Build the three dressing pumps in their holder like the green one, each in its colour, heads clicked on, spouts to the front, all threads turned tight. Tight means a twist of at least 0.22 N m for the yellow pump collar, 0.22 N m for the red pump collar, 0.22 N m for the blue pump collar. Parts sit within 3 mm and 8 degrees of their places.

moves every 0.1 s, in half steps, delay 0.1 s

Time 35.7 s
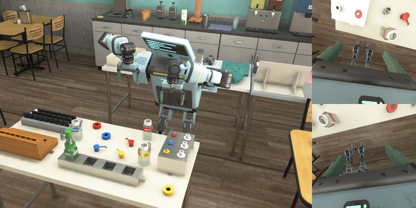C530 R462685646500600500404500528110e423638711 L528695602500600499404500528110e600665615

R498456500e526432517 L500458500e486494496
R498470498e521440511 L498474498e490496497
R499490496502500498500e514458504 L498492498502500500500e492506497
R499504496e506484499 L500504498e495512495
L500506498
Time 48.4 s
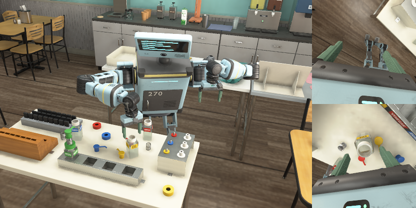C530 R474729564500600500414500449080e406673601 L586704621500600500401500488110e653669655

R499538496
R499542496
R500538498e502512496
R500532500e504506497
R500524500
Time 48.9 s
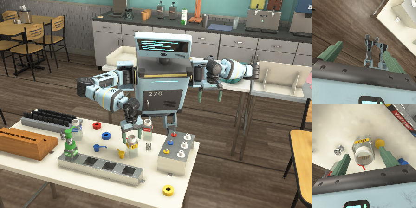C530 R474738563500600501414500449080e407676600 L586704621500600500401500488110e653669655

R500518500
hold
R500502500
R500500500500500500472
hold
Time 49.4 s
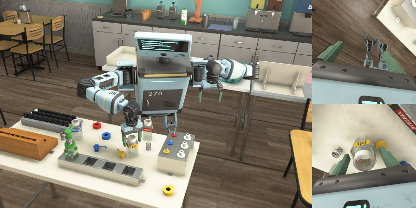C530 R474742563500600500414500449080e407678600 L586704621500600500401500488110e653669655

hold
hold
R500496500
R500484500
R500466500
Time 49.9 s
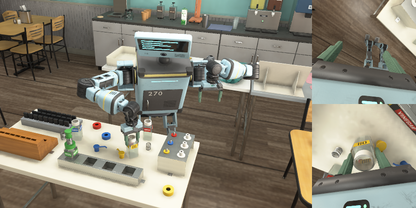C530 R474742563500600501414500449055e407677600 L586704621500600500401500488110e653669655

R500440500
R501422494502502502500
R499430474502514502500
R500450454502524502500e526474487
R500470437502532502500e539480483
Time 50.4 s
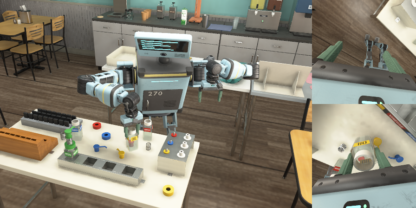C530 R474726559499600501411500455055e410670600 L586704621500600500401500488110e653669655

R499482429502536502500e543490477
R499492427502538502500e545498478
R499492427500538502500e549498476
R499492427500538502500e553496479
R499490427500538502500e561500478
